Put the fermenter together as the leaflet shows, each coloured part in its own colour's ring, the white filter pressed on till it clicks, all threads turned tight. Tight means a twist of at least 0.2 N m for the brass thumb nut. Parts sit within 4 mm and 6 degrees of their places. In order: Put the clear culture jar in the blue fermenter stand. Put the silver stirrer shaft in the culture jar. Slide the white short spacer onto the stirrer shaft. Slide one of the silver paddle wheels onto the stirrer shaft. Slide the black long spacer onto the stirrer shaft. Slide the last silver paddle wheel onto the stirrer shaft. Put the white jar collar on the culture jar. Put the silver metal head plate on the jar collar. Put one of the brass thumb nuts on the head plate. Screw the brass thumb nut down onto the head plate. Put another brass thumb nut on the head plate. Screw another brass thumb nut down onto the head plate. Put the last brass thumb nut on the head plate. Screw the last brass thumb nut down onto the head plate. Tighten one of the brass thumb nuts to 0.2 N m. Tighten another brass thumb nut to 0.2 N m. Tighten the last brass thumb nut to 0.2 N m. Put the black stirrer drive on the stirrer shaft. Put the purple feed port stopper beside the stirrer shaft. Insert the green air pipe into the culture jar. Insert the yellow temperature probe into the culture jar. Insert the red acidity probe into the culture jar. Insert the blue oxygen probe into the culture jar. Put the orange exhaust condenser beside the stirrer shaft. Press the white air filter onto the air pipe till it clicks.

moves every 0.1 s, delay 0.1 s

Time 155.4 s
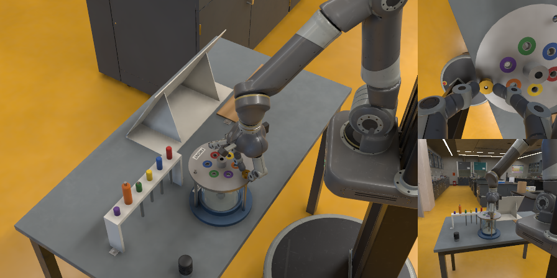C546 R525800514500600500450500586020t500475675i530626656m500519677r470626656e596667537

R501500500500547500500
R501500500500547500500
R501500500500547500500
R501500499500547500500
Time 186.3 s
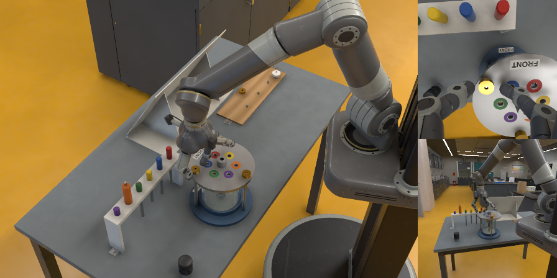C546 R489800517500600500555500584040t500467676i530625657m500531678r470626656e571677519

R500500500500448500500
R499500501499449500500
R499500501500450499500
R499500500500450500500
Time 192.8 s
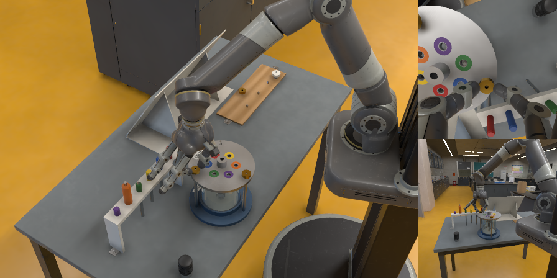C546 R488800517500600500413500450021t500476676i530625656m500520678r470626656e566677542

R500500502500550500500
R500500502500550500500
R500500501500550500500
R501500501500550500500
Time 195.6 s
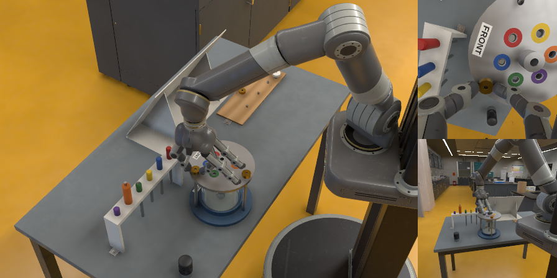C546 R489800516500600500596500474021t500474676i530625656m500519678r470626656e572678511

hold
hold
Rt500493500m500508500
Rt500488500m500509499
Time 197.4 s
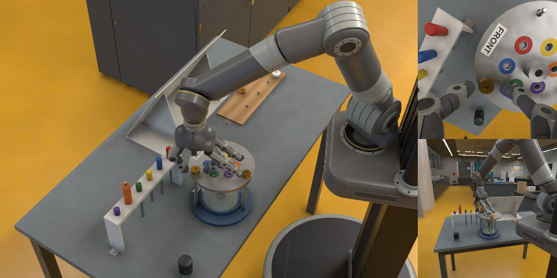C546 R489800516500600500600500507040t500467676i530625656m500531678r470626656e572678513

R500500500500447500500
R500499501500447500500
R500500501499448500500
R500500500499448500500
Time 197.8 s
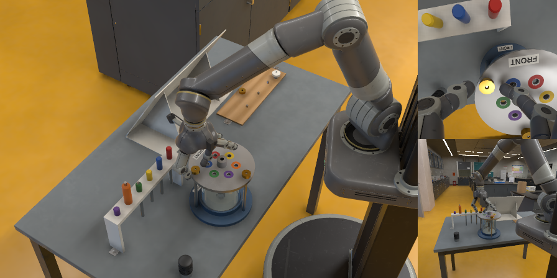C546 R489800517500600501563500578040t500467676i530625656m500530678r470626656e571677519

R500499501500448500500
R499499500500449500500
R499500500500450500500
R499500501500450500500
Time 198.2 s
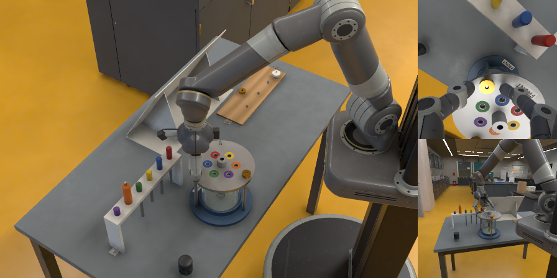C546 R489800517500600500487500599040t500467676i530625656m500530678r470626656e571676524

R500500501500450500500
R500500500500450500500
R500500500500450500500
R499500500500451500500
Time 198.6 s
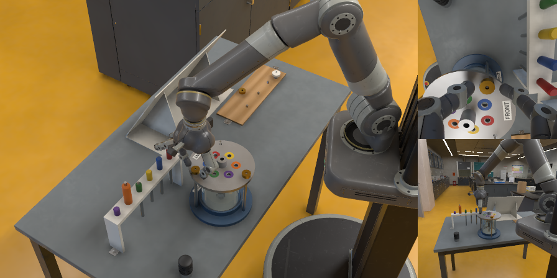C546 R488800517500600500421500562040t500467676i530625656m500530678r470626656e570676528

R500500500500451499500
R500500500500450499500
R500500499500450500500
R500500499500450500500
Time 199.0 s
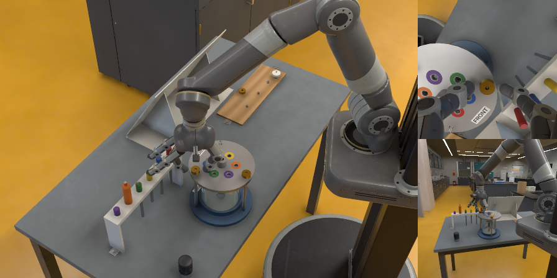C546 R488800517500600500401500489040t500467676i530625656m500530678r470626656e569676532

R500499500500450500500
R500500500500450500500
R500500500500450500500
R500500500500450500500
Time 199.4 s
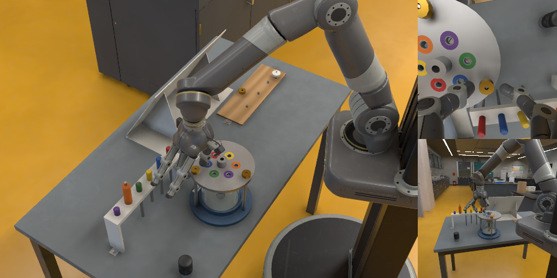C546 R488800516500600500437500422040t500467676i530625656m500530678r470626656e568676536

R500500500500450500500
R501500500500451500500
R501499500500451500500
R501499500500450500500
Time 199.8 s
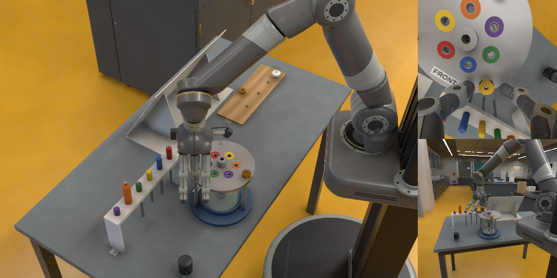C546 R488800516500600500510500400040t500467676i530625656m500530678r470626656e567676540

R500500500500450500500
R500501500500450500500e498502506
R500500500500450500500
R501500500500455500500
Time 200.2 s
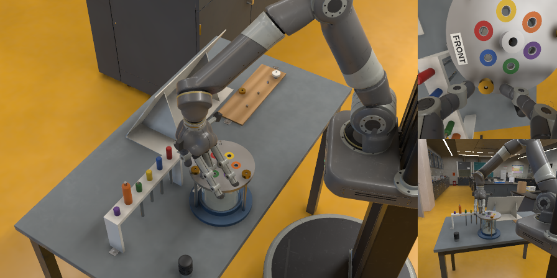C546 R489800516500600500577500436040t500467676i530625656m500530678r470626656e567677543

R500500501500468500500
R500500501500480500500
R500499500500485500500
R501500500500486500500
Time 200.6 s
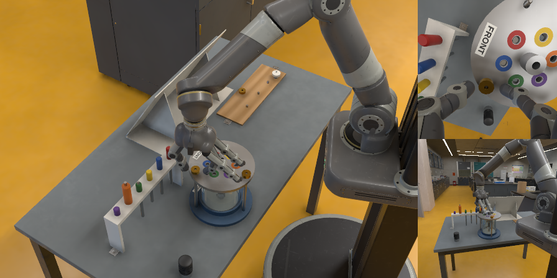C546 R489800516500600500599500484040t500467676i530625656m500530678r470626656e566678546

R500500500500486500500e497503510
R500501500500486500500e493507525
R501501501500486500500e490513539
R500499501500489500500e491514536
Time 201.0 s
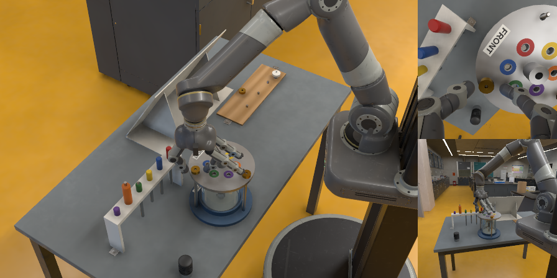C546 R489800516500600500600500506040t500467676i530625656m500530678r470626656e565679552

R499499500500495500500
hold
R500500499
hold
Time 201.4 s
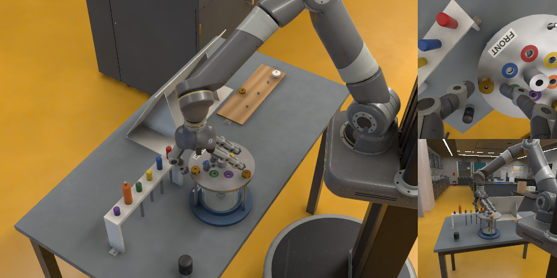C546 R489800516500600500599500516040t500467676i530625656m500530678r470626656e562683561

hold
Rt500508500m500492500
Rm500488498
Rm500487498
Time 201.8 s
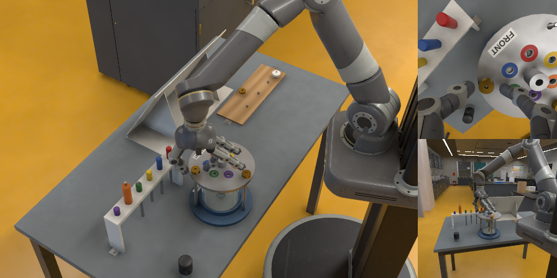C546 R489800516500600500599500516037t500468676i530625656m500529678r470626656e563683561

Rm500487497
Rt500503500m500488498
Rt500505500m500488497
Rt500506499
Rt500508498m500489496
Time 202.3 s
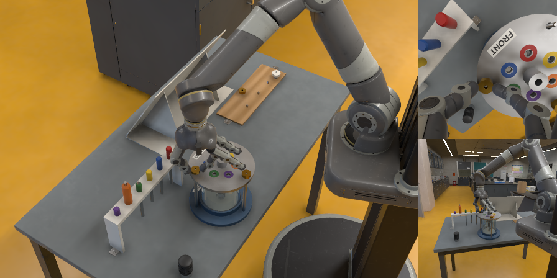C546 R489800516500600500599500516021t500474677i530625656m500518677r470626656e563683561

Rt500509497
Rt500510496
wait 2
R499500500500522500500
R499500500500545500500
R499501499500552500500
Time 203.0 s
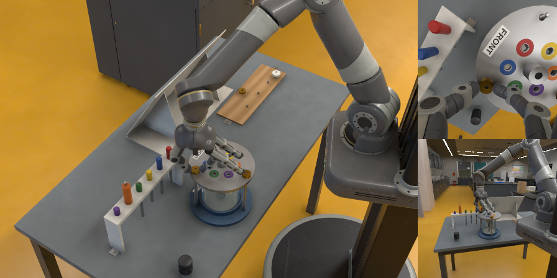C546 R489800517500600500600500492019t500476676i530625656m500519677r470626656e563682560

R499501500500552500500
R499501500500552500500
R499501500500553501500
R499501501500553501500
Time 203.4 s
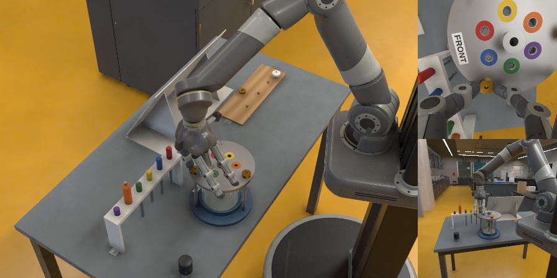C546 R488800516500600500563500422019t500476675i530625656m500519677r470626656e564680553

R499501501500552500500
R498501501500552500500
R499501502500552500500
R499501502500552500500
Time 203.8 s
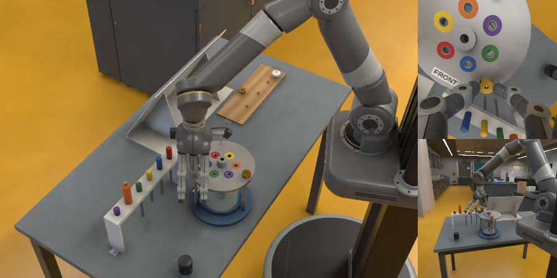C546 R488800516500600500487500401019t500476675i530625656m500519677r470626656e566678547

R499501502500552500500
R500501502500552500500
R501501502500552500500e502499494
R501501502500552500500
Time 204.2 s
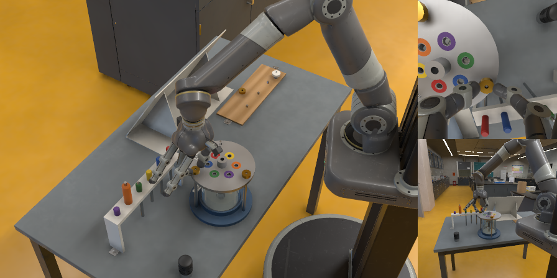C546 R488800517500600500419500441019t500476675i530625656m500519677r470626656e567677543

R501501502500552500500
R501501502500551500500
R501501502500550500500
R502501501500550500500
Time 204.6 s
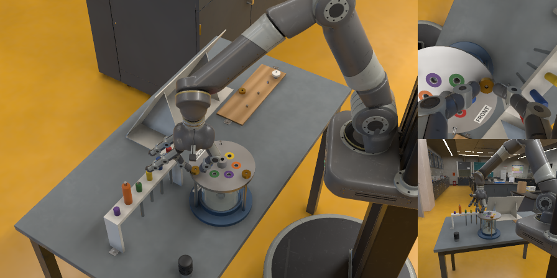C546 R488800517500600500401500517019t500476675i530625656m500519677r470626656e568677539

R502501501500550500500
R502501501500550500500
R502501500500550500500
R502501500500550500500
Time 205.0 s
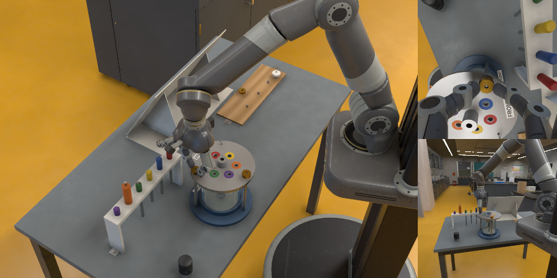C546 R488800517500600500442500581019t500476675i530625656m500519677r470626656e569676535

R502501500500550500500
R501501500500550500500
R501501499500550500500
R501501499500550500500
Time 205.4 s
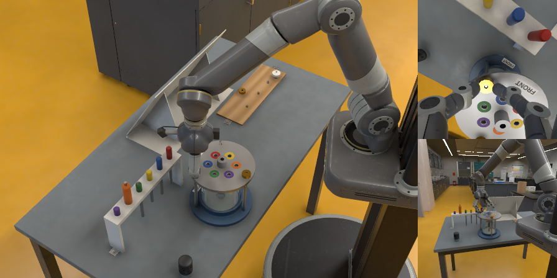C546 R489800517499600500515500599019t500476675i530625656m500518677r470626656e570676531

R501501499500550499500
R500501499500550499500
R500501499500550500500
R500501499500549500500
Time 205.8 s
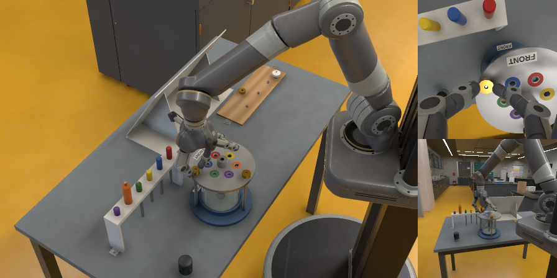C546 R489800517500600500580500560019t500476675i530625656m500518677r470626656e570676527

R500501499500541500500
R500501499501527500500
R500501500501516500500
R500501500500513500500
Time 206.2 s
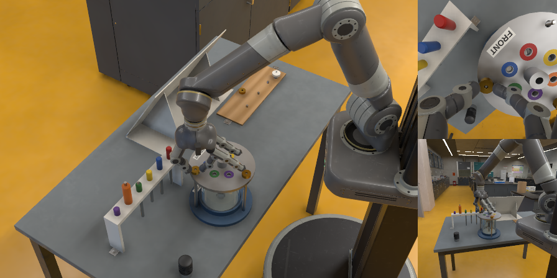C546 R489800516500600500600500510019t500476675i530625656m500518677r470626656e571676524

R500501500500513500500
R500502500500513500500
R500502500500513499500e500503483
R500502500500513499500e501505471
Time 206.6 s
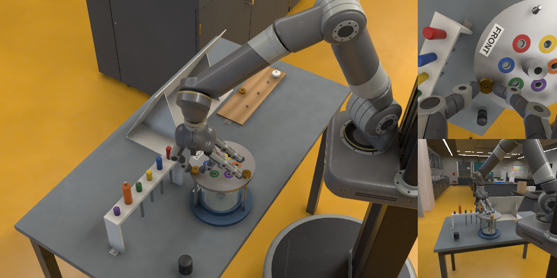C546 R489800517500600500599500489019t500476675i530625656m500518677r470626656e571676522

R500502499500512500500e503506469
R500501500500507500500
R500501500500502500500t500499501
Rt500498501
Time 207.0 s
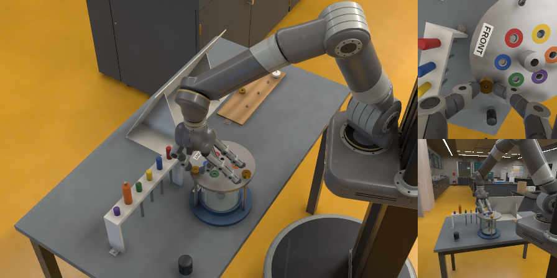C546 R489800516500600500597500475019t500476675i530625656m500518677r470626656e572678512

Rt500498502
Ri500502498m500491497
Rt500501500i500501499m500497499
Rt500501499i500501500m500501500
Rt500500498m500503500
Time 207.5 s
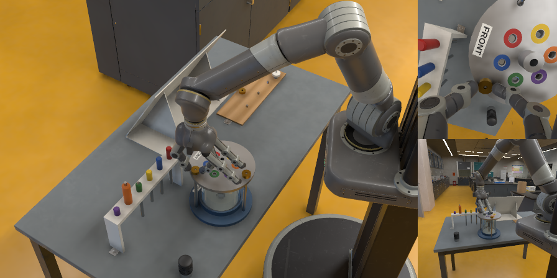C546 R489800516500600500597500475022t500473677i530625657m500518677r470626656e572678512

Rt500498499m500503500
Rt500496500i500501499m500504500
Rt500494500m500510500
Rt500496500i500501499m500509501r500499501
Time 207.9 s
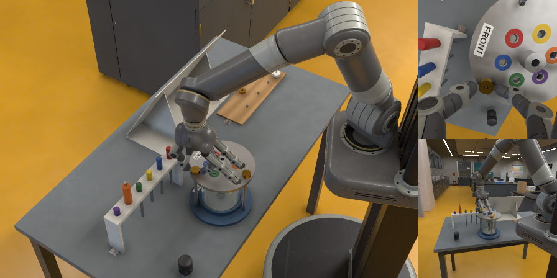C546 R489800516500600500597500475028t500471676i530624658m500523677r470626656e572678512

Ri500501499
hold
hold
hold
R502487506500494500500e507497497
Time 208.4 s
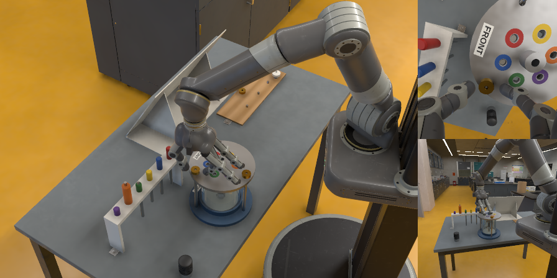C546 R489800516500600500597500475039t500468676i530623658m500530678r470625657e572678512

R504476514500487500500e513493503
R508476528500475500500
R512483541500464499500
R513489545500460499500
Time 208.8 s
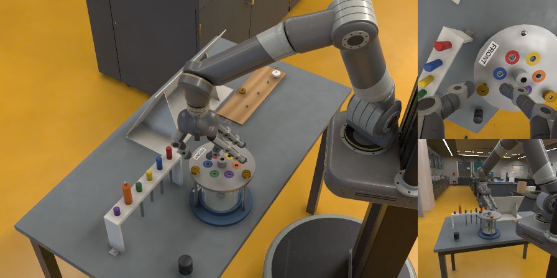C546 R491792525500600500600500504039t500468676i530623658m500530678r470625657e576675515

R513492543500459499500
R513493543501459499500
R513494544501460500500
R513493543500461500500
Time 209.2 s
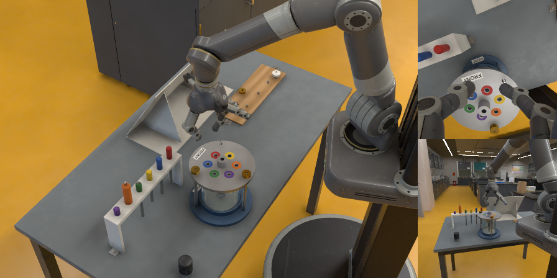C546 R497788545500600501578499563039t500468676i530623658m500530678r470625657e581671527

R513493542501461499500
R512493541501462499500
R512493540501463499500
R512494539501463500500
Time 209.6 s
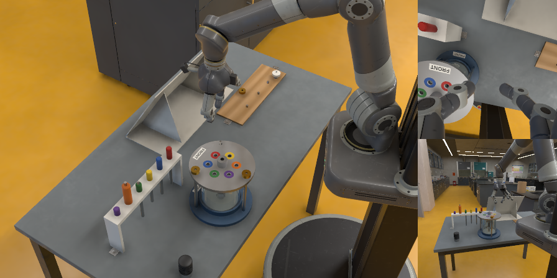C546 R503785564500600501529499596039t500468676i530623658m500530678r470625657e585670534

R512494539501463500500
R512493540501463500500
R512493539501464500500
R512494538501465499500
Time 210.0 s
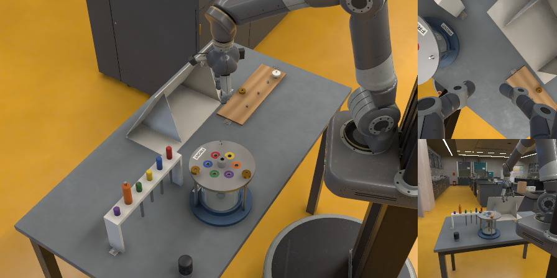C546 R508782581499600502473498596039t500468676i530623658m500530678r470625657e587669539

R512494538501465499500
R511494538500465500500
R511494538500465500500
R512494538501464500500
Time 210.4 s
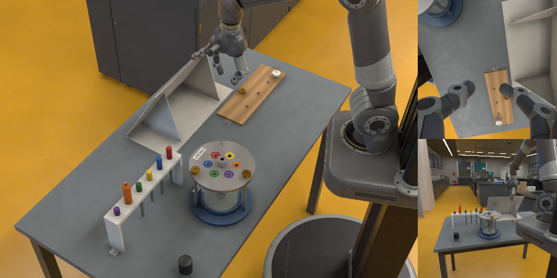C546 R513780598498600501427498568039t500468676i530623658m500530678r470625657e587669543

R511494538501464500500
R512494538500465500500
R512495538500465500500
R511496538501465501500
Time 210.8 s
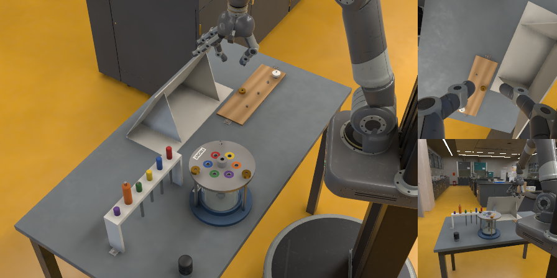C546 R518777615497600500402497519039t500468676i530623658m500530678r470625657e584670549

R511498538501465501500
R512500538500465500500
R512504539500464500500
R512507540500463500500
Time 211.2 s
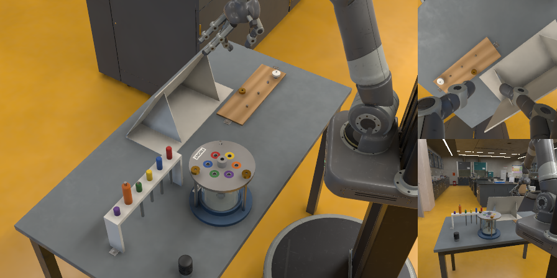C546 R523776632497600498406496465039t500468676i530623658m500530678r470625657e580673557

R512518540500463500500
R511533539500464501500
R508548529501474501500
R504558514501487501500
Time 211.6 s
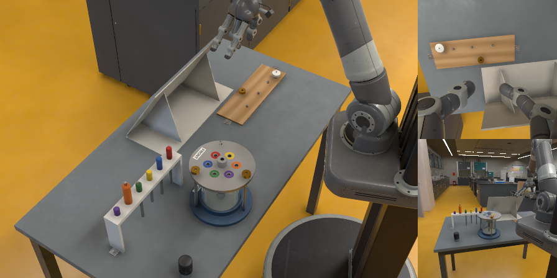C546 R528787649498600496438495422039t500468676i530623658m500530678r470625657e575679571

R501563503
R500565500
R500563499
R500558498
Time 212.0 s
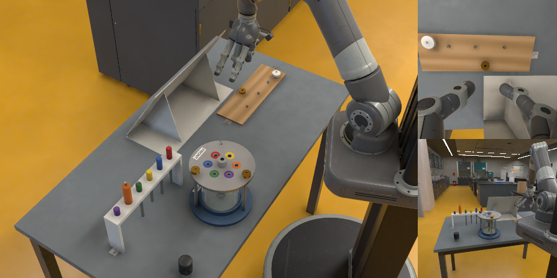C546 R529816651498600495444495418039t500468676i530623658m500530678r470625657e568688581

R500549498
R500539499e488517511
R500523499
hold
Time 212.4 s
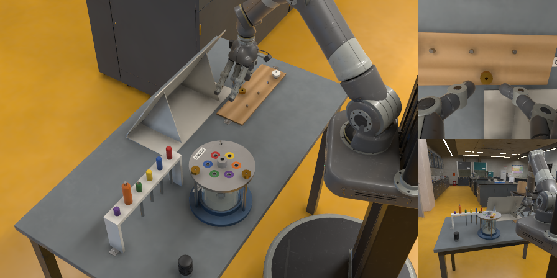C546 R529836651498600496443495418039t500468676i530623658m500530678r470625657e562698589

R500500499
hold
hold
R500505500
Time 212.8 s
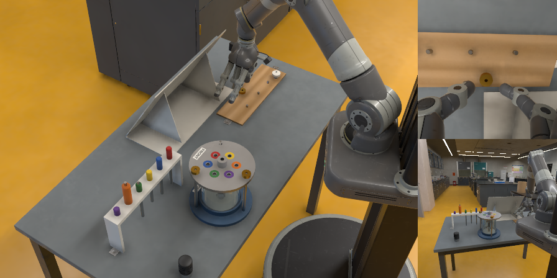C546 R529836651497600496443495418039t500468676i530623658m500530678r470625657e561699589

R500512500
R500516500
R500517500
R500512500
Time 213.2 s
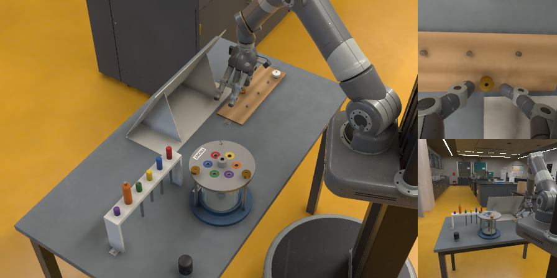C546 R529842651498600496443496418039t500468676i530623658m500530678r470625657e560701591

hold
hold
Rt500502500m500498500
Rt500505500m500495500
Rm500495500
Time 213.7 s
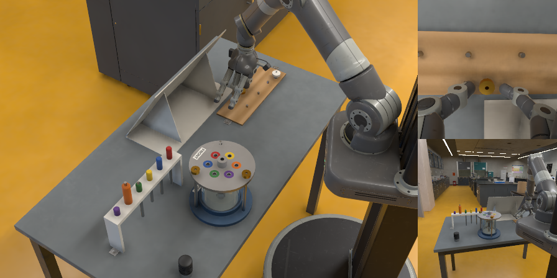C546 R529844651497600497443496418037t500468676i530623658m500529678r470625657e559703592

Rt500505500m500495500
Rt500505500m500495500
Rt500505500m500495500
Rt500505500m500495500
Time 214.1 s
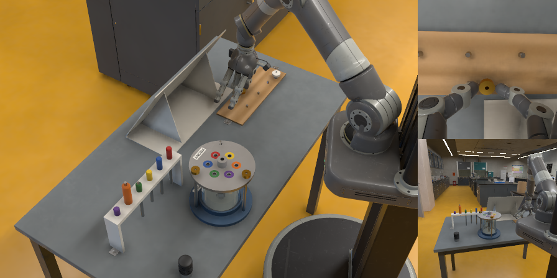C546 R529844651497600497443496418025t500474676i530623658m500523678r470625657e559703592

Rt500501500m500498500
Rt500503499i500499500m500494498r500497502
Rt500505498i500495504m500490496r500493506
Ri500492506r500493506
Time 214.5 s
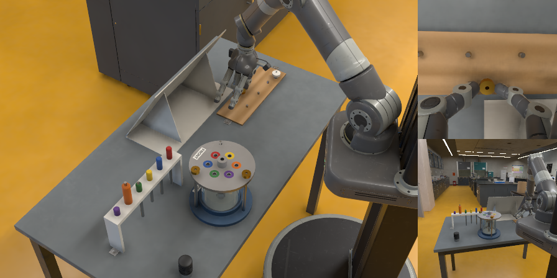C546 R529844651497600497443496418023t500475676i530621661m500522678r470623659e559703592

R500494499t500507498i500493505r500492506
R499484498500499500500i500496503r500492506
R497478488500494500500i500499501r500492506
R495477474500489500500r500492505
